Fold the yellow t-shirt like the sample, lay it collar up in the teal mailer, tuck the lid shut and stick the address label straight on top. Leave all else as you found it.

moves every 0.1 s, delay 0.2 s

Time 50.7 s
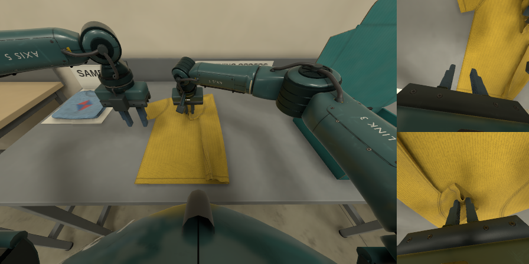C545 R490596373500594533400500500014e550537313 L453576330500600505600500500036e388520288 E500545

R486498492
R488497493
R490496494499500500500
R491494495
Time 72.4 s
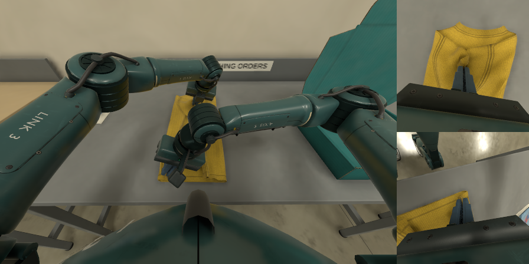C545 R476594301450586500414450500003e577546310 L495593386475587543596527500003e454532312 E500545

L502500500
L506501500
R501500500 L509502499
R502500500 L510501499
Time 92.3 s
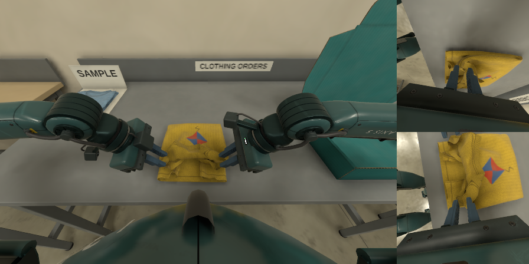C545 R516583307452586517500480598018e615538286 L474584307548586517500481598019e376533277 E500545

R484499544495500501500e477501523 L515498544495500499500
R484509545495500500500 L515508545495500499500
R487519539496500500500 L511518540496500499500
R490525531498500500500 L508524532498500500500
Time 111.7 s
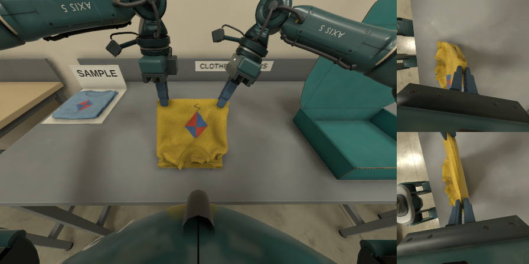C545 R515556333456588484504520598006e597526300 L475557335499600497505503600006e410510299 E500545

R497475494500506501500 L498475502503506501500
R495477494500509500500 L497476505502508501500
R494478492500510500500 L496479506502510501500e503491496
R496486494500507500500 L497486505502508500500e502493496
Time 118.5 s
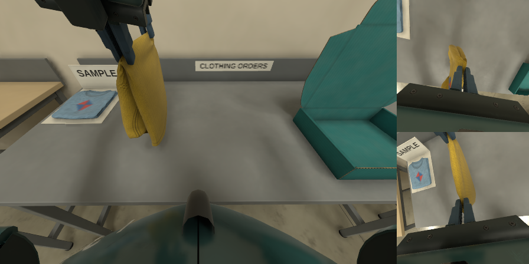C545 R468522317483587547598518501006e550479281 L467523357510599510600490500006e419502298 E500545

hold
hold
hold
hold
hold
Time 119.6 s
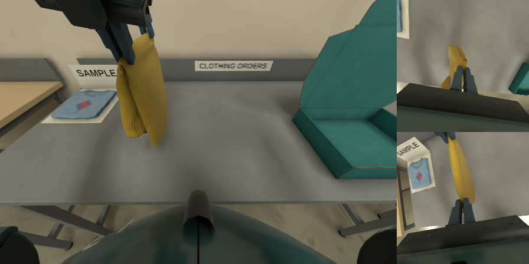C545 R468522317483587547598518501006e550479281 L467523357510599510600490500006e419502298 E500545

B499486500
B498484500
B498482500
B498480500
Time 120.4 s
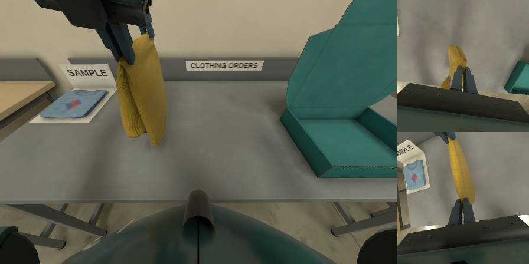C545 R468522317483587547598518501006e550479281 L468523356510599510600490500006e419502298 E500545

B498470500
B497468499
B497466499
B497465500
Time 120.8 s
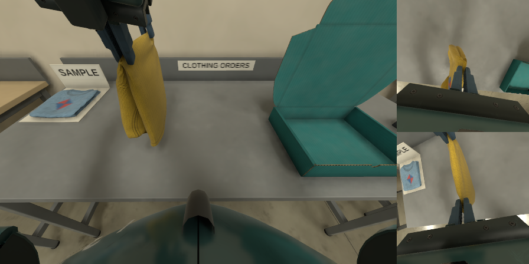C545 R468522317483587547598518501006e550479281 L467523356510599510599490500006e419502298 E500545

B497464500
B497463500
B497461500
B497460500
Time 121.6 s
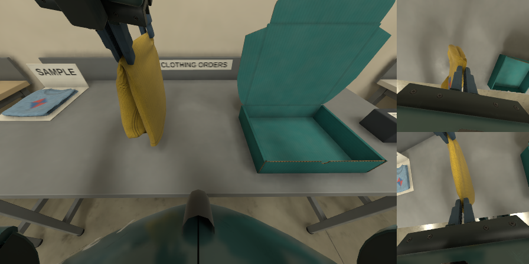C545 R468522317483587547598518501006e550479281 L467523356510599510599490500006e419502298 E500545

B496458500
B497458500
B497458500
B497458500
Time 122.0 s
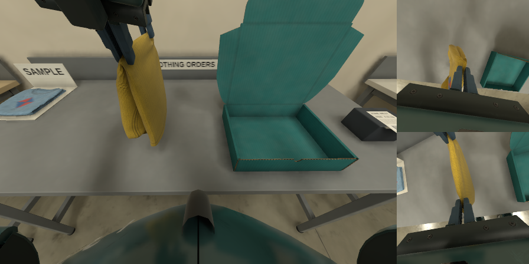C545 R468522317483587547598518501006e550479281 L467523356510599510600490500006e419502298 E500545

B496459499
B496459499
B497460500
B497461500
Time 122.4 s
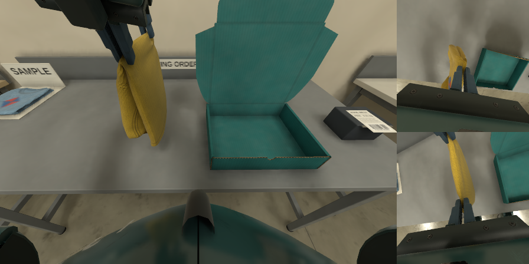C545 R468522317483587547598518501006e550479281 L467523356510599510599490500006e419502298 E500545

B497462500
R499500499 B497463500
B497464500
B497465500
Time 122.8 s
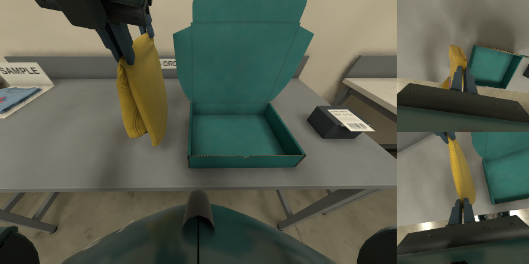C545 R468522317483587547598518501006e550479281 L467523356510599510600490500006e419502298 E500545

B497467500
B497468500
B498470499
B498472500
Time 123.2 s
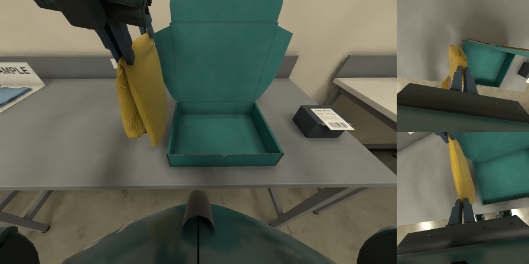C545 R467522316483587547598518501006e550479281 L467523356510599510600490500006e419502298 E500545

B498475500
B498476500
B498478500
B498480500
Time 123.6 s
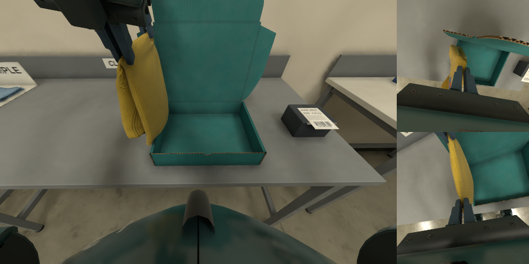C545 R467522316483587547598518501006e550479281 L467523356510599510600490500006e419502298 E500545

B498483500
B499485500
B499487500
B499490500
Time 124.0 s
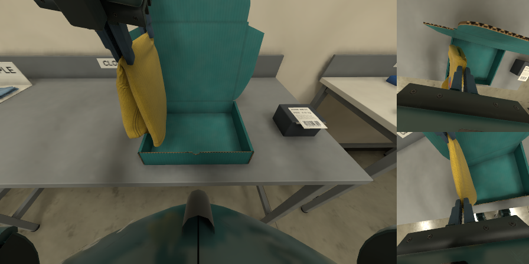C545 R467522316483587547598518501006e550479281 L467523356510599510600490500006e419502298 E500545

B499492500
B500495500
B500497500
hold
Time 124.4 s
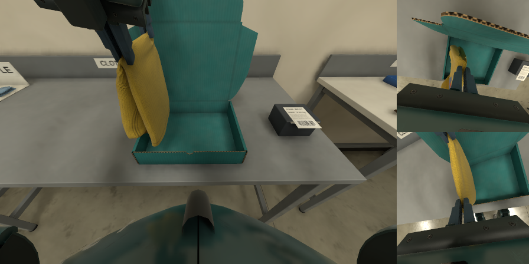C545 R467522316483587547598518501006e550479281 L467523356510599510600490500006e419502298 E500545

hold
hold
hold
R500500500 L500500500
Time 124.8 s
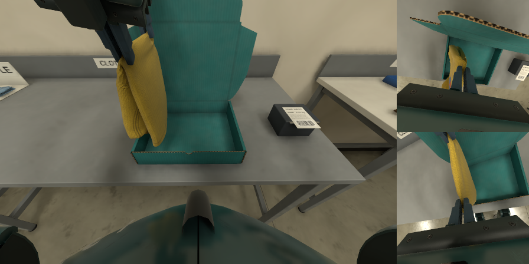C545 R467522316483587547598518501006e550479281 L467523356510599510600490500006e419502298 E500545

hold
hold
hold
hold
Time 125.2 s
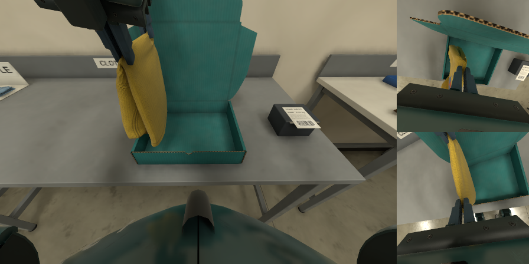C545 R467522317483587547598518501006e550479281 L467523356510599510600490500006e419502298 E500545

hold
hold
hold
hold
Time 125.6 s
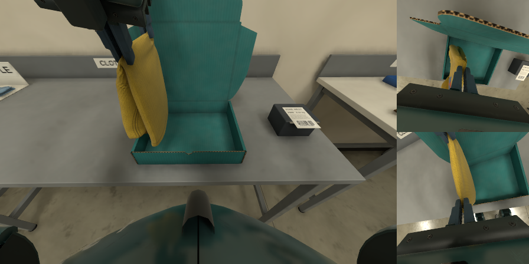C545 R467522317483587547598518501006e550479281 L467523356510599510600490500006e419502298 E500545

hold
hold
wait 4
R503501502 L503501502
R506503504499501501500 L506502505
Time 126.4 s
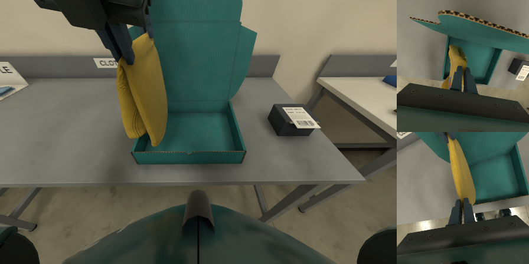C545 R467522317483587547598518501006e550479281 L467523356510599510600490500006e419502298 E500545

R508504506 L508504507
R509505506 L508505507
R508506506 L507507507
R507508506 L507508506
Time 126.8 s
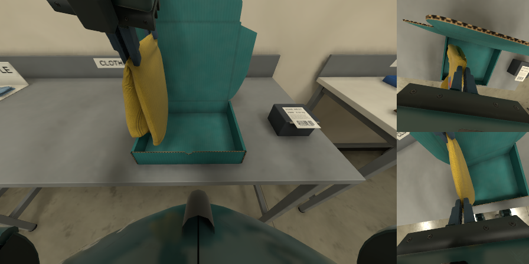C545 R470524319483587547598519500006e553480282 L470525359510599510600490501006e422503300 E500545

R505510505500499500500 L505511506
R503512505 L502512506
R501514504500500500500 L501515505
R499517503 L499517504
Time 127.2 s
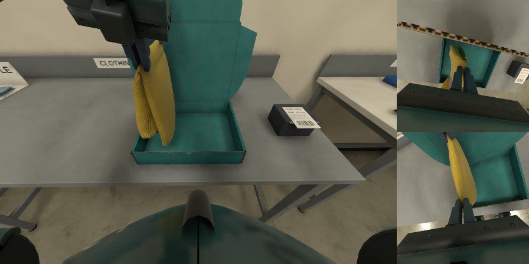C545 R473528321482587547598519501006e555481284 L472529361510599510600490500006e424504301 E500545

R498517502 L498517503
R498516501 L497515502501500499500
R495513500 L495513501
R490510500 L491511500
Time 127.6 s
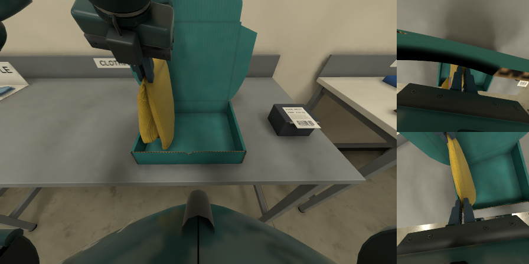C545 R472535322483587547598519501006e554483286 L472536362510599510599490500006e421508302 E500545

R487509500 L487509500
R487508499 L486508500
R489507499 L489507500
R491506499 L491506500
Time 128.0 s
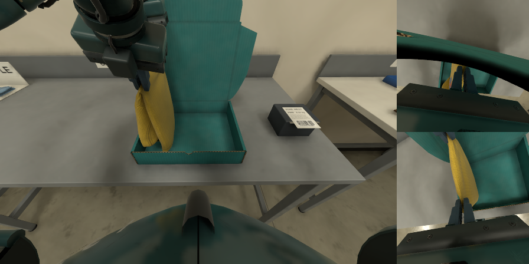C545 R467539322483587547598519501006e550484287 L467540362511599511599489500006e416510302 E500545

R492505500 L492505501
R494504500 L493504501
hold
R499500499
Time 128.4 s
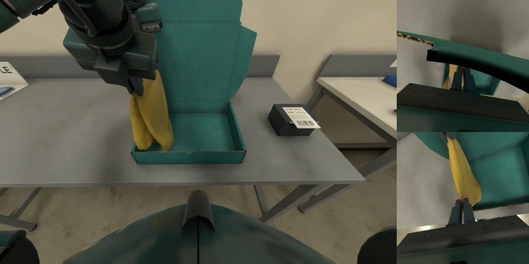C545 R464541323483587547598519500006e546485288 L464543362511599511599489500006e413512301 E500545

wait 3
R500500500
hold
hold
R499497499 L499497500
R498494499 L498494500
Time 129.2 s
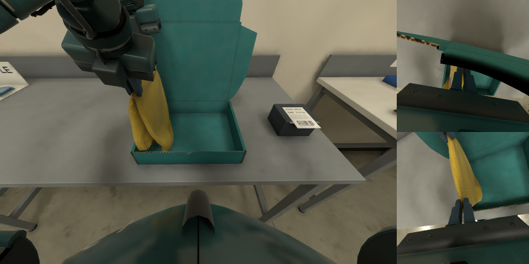C545 R464542323483587547598519501006e546485288 L463543362511599511599489500006e412512301 E500545

R497491499 L497491500
R495491500 L495491500
R493492500 L493492500
R492494499 L492494500
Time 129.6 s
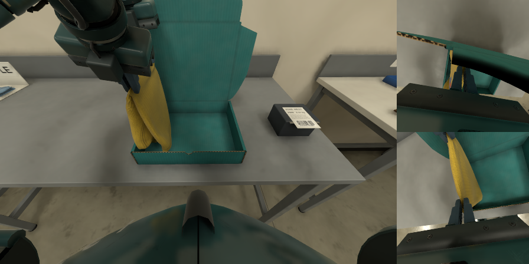C545 R462539322483587547598519501006e545485287 L462539362511599511599489500006e412511300 E500545

R492496499 L492496500
R492498499 L492498501
R495499500 L495499501
hold
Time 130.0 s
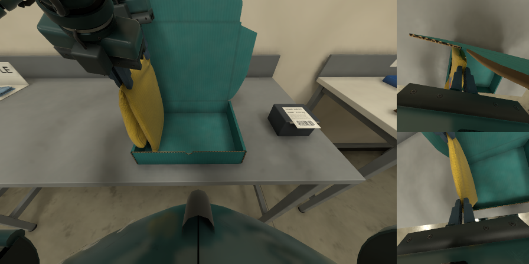C545 R459537322483587547598519501006e541485286 L459538362511599511599489500006e411510300 E500545

L500500500
hold
hold
hold
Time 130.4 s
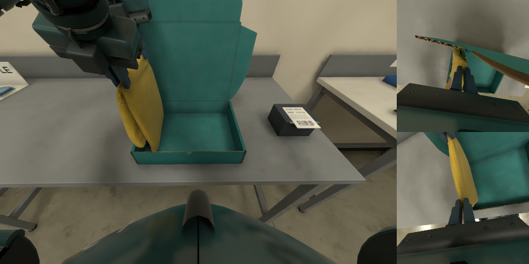C545 R459537322483587547598519501006e541485286 L458538362511599511599489500006e411510300 E500545

hold
hold
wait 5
R505502500 L505502501
R509505500 L509505501
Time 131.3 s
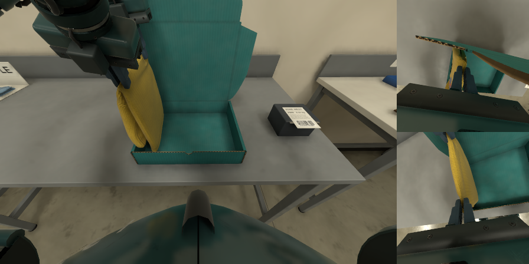C545 R459537322483587547598519501006e541485286 L458538362511599511599489500006e411510300 E500545

R512507500 L513507501
R513507500 L513508501
R515507500 L514508501
R517507501 L516508501
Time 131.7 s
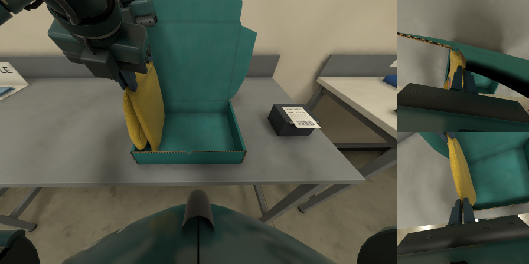C545 R463539323483587547598519501006e545485287 L463540362511599511599489500006e413511301 E500545

R518507501 L518507501500500501500
R519507500 L520507501
R521508500 L521508501500500501500
R521509500 L521509501e514499504
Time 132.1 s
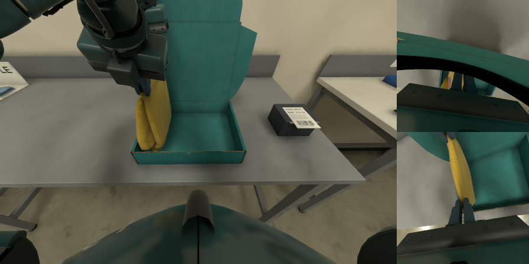C545 R470542323483587547598519501006e552485288 L470543363510599510600490501006e418512303 E500545

R521510500e519499498 L521511501500500501500
R522511500e519499498 L522511500501500501500
R523512500 L522513500
R523515500 L522515501501500501500
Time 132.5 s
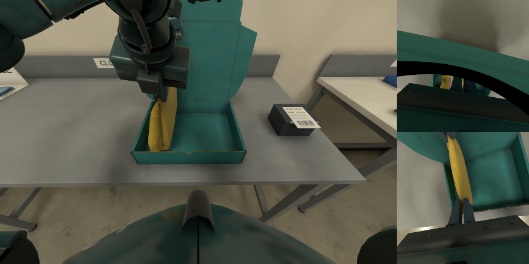C545 R479547323483587547598519501006e561485288 L479548363508599510600492501006e424512305 E500545

R523516500 L522516501501500501500
R522516500 L522516500
R522517500 L522517500
R521518500 L521518501501500500500
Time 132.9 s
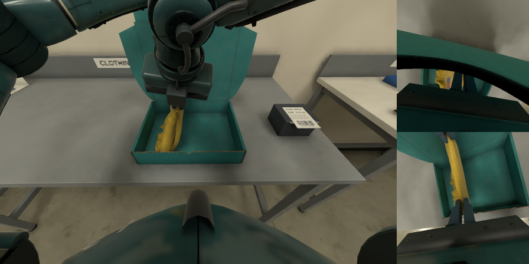C545 R489553323483587547598519500006e569486288 L489554363507599512600493501006e430514307 E500545

R521519500500500499500 L521519501501500499500
R521519499500500498500 L520520500
R520519500499500498500 L519520501
R518518500499500498500 L518519501500500498500
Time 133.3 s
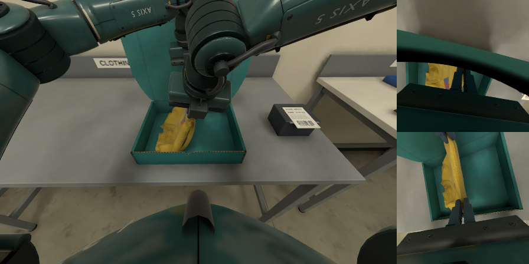C545 R498561323484587547598518501006e576489289 L497562363508599512600492501006e435518309 E500545

R511512500500500498500e504501499 L512512501
R504505499e499498498
hold
L500500500
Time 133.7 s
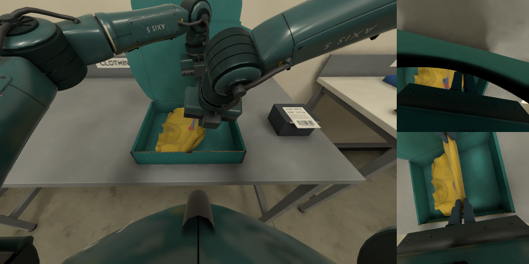C545 R502566323486587547599516501006e578490289 L502567363509599512600491501006e438520310 E500545

hold
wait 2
R499494499 L498494500
R498488499 L497488499
R497482498 L496481499
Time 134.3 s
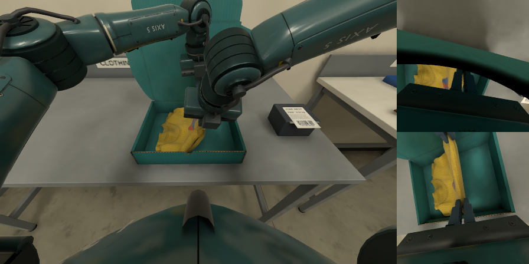C545 R502566323486587547599515501006e578490288 L502567363509599512600491501006e438520310 E500545

R496479498 L496479498
R497475498500501501500 L497475498501501501500
R497472497 L497473497
R498470496500500502500 L499469497500500500500
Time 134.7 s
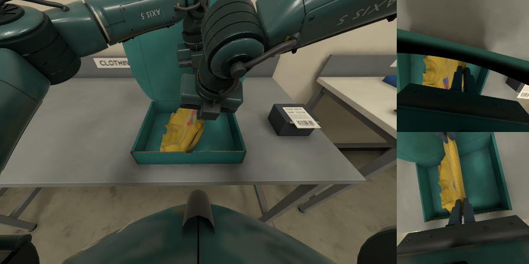C545 R501557322486587547599516501006e579488286 L501558362509599512600491501006e438516309 E500545

R499469496 L500468496
R501467496e506492487 L502466496499500500500
R502466495500501501500e506491487 L503466495499500499500
R503466495e506493488 L503466495
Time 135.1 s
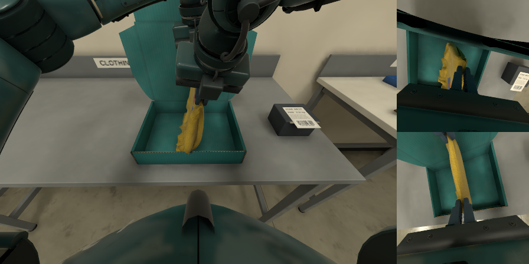C545 R501544321484587547598518501006e582485282 L500545361509599512600491501006e441510306 E500545

R503467495e505494490 L503468495500501499500
R504470495499500500500e504495491 L504471496
R504472496 L504472496
R504475498 L504475497
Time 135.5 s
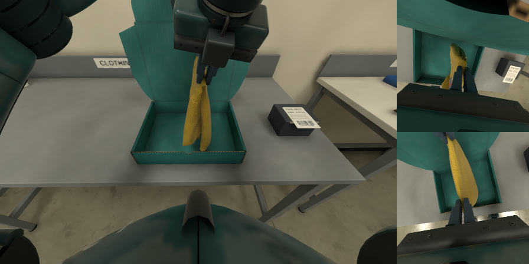C545 R502530319483587547598519501006e584483277 L502531359511599511599489500006e446505304 E500545

R504478498 L504478498500500500500
R503482498 L504482499
R503486498 L504487499
R502492499 L502492500
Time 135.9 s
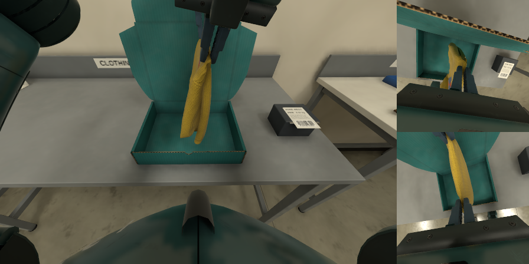C545 R504521318483587546598519501006e585481275 L503522358511599510599489500006e454501300 E500545

hold
hold
hold
R500500500
